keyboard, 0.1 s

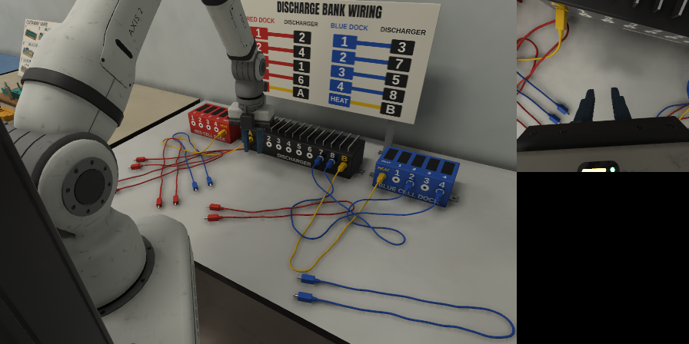R -35 469 822, 0 100 0, 96 0 -27, 26. Base. Camera 1316, -2 56 83, 100 4 0

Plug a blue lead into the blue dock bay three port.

> d6 f2 s23 q5
